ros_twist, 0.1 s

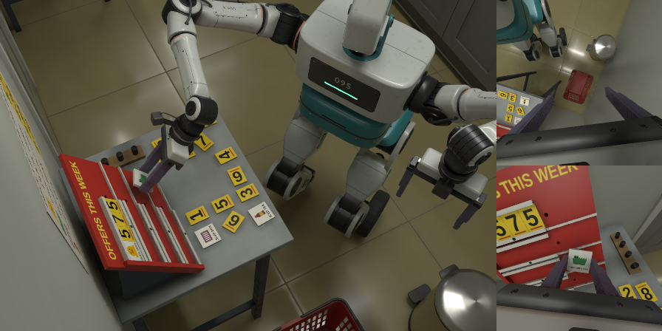R 624 -292 155, 57 -32 -76, -72 -64 -27, 54. L 376 339 311, 0 0 -100, 0 100 0, 128. Camera 1073 293 1464, -42 -26 -87, -56 83 2

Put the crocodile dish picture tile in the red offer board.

right_twist: {linear: {x: 0.101, y: -0.010, z: 0.087}, angular: {x: -1.02, y: -0.12, z: 0.75}}
right_gripper: {position: 0.044}
left_twist: {linear: {x: 0.000, y: 0.000, z: 0.000}, angular: {x: 0.00, y: 0.00, z: 0.00}}
left_gripper: {position: 0.128}
